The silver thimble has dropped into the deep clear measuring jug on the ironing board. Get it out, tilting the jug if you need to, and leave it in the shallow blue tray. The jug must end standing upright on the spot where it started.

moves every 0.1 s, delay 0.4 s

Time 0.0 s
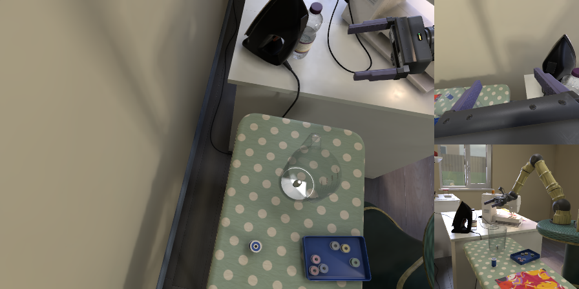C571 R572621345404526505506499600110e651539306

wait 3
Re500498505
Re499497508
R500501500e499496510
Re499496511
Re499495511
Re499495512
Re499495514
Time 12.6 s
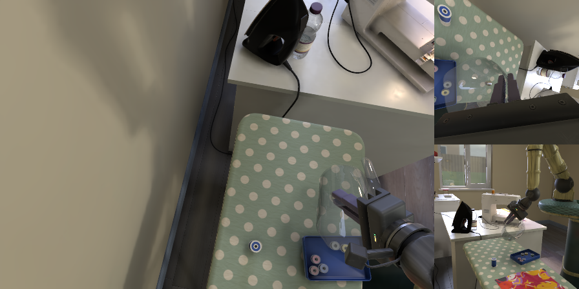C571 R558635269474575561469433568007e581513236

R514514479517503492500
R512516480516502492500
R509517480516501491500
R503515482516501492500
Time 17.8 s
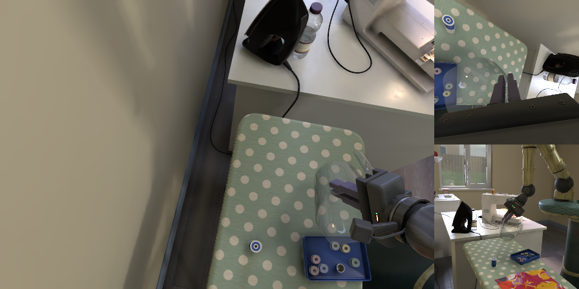C571 R556634276466583545470446578007e587507253

R494510516484495504500
R491515516483496504500
R490520515482496504500
R488523515482496505500
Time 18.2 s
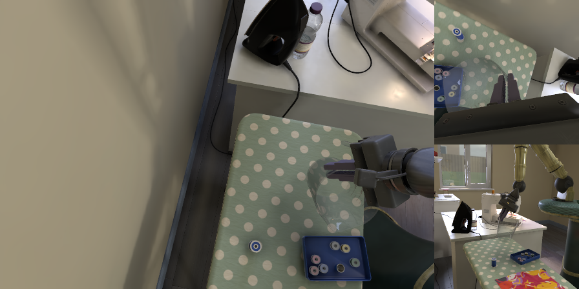C571 R555634284458589520468465588007e596505277

R485525515482496505500
R486525512485497504500
R488524508488498503500
R492519504493498502500
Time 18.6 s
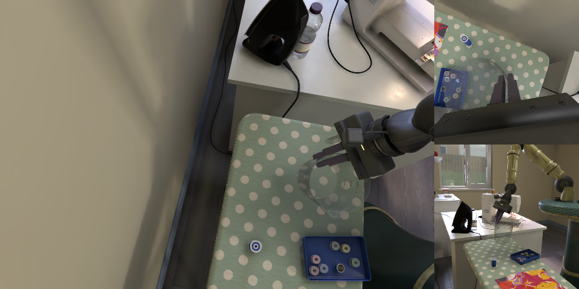C571 R552641290453588495464486592007e608516305

R496512502
R499505499499500500500
hold
R500501499
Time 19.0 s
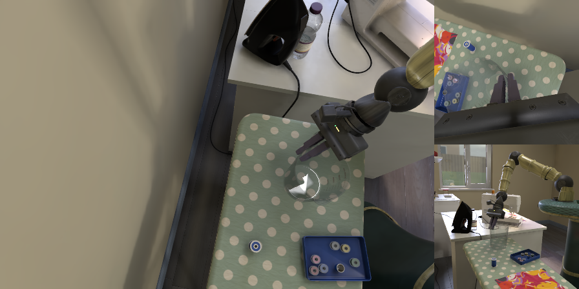C571 R547652296449582474460505592007e619539327

hold
R500501499499500500533
hold
hold
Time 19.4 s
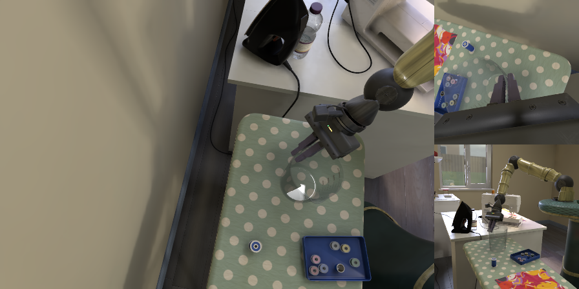C571 R546655296449581471459507591007e619543330

R500500500
hold
R503495502
R508487504
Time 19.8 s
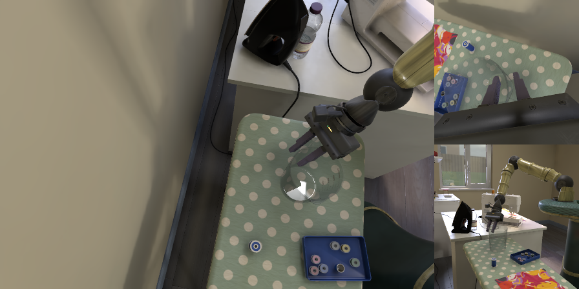C571 R546655296449581471459507591039e619544330

R513478507
R518471510
R520467511
R520466511
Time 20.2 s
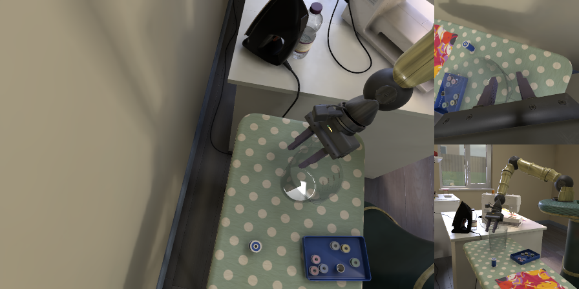C571 R547655296449581471459507591040e620543330

R519467511
R519467510
R515472508
R510481505
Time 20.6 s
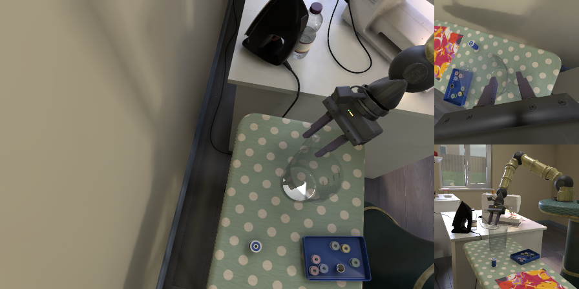C571 R554643300449581471459507591040e631533329

R505490503
hold
R500499500
hold
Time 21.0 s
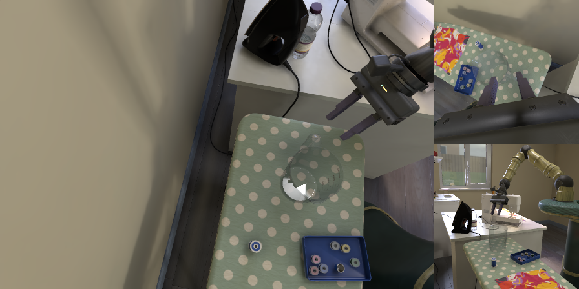C571 R562629305449581471459507591040e644523325

hold
hold
hold
hold
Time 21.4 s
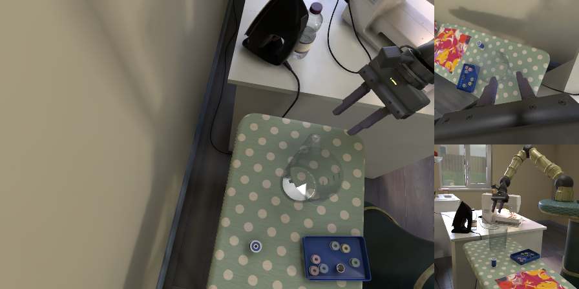C571 R563627306449581471459507591040e646521324

hold
hold
hold
hold
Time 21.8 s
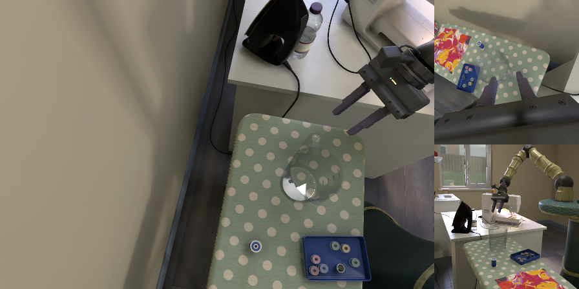C571 R563627306449581471459507591040e646521324

hold
hold
hold
hold
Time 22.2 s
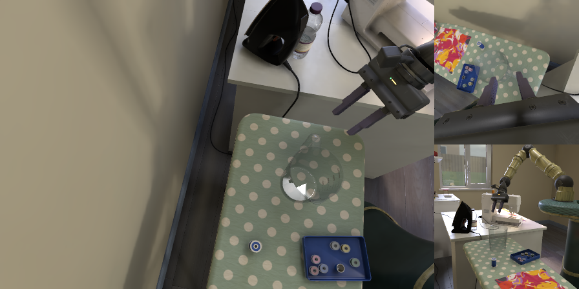C571 R563627306449581471459507591040e646521324

done
